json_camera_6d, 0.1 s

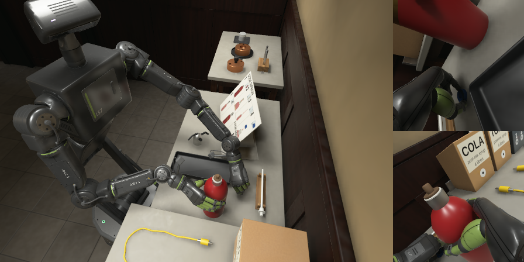R 79 238 911, 85 7 52, 34 68 -65, 89, tips 14 -2 125, 20 105 123, 4 99 127, -13 101 123, -28 105 101. L 207 264 1065, 42 66 63, 10 -72 69, 12, tips 15 -29 123, 16 -68 124, 6 -44 69, -10 -40 62, -21 -39 56. Base. Camera 966, 1 -69 -72
{"right": {"position": [0.079, 0.238, 0.911], "rotation": [0.397, -0.732, -0.553, 0.342, 0.677, -0.652], "gripper": 0.089, "thumb": [0.014, -0.002, 0.125], "index": [0.020, 0.105, 0.123], "middle": [0.004, 0.099, 0.127], "ring": [-0.013, 0.101, 0.123], "little": [-0.028, 0.105, 0.101]}, "left": {"position": [0.207, 0.264, 1.065], "rotation": [-0.903, 0.222, 0.367, 0.103, -0.718, 0.688], "gripper": 0.012, "thumb": [0.015, -0.029, 0.123], "index": [0.016, -0.068, 0.124], "middle": [0.006, -0.044, 0.069], "ring": [-0.010, -0.040, 0.062], "little": [-0.021, -0.039, 0.056]}, "base": [0.000, 0.000, 0.000]}

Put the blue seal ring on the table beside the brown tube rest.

{"right": {"position": [0.079, 0.238, 0.912], "rotation": [0.402, -0.728, -0.556, 0.341, 0.682, -0.647], "gripper": 0.074, "thumb": [0.014, 0.028, 0.126], "index": [0.021, 0.098, 0.125], "middle": [0.003, 0.079, 0.126], "ring": [-0.013, 0.090, 0.124], "little": [-0.028, 0.105, 0.101]}, "left": {"position": [0.205, 0.251, 1.052], "rotation": [-0.908, 0.217, 0.359, 0.099, -0.721, 0.686], "gripper": 0.019, "thumb": [0.015, -0.024, 0.124], "index": [0.015, -0.072, 0.125], "middle": [0.006, -0.044, 0.068], "ring": [-0.010, -0.041, 0.061], "little": [-0.020, -0.040, 0.055]}, "base": [0.000, 0.000, 0.000]}
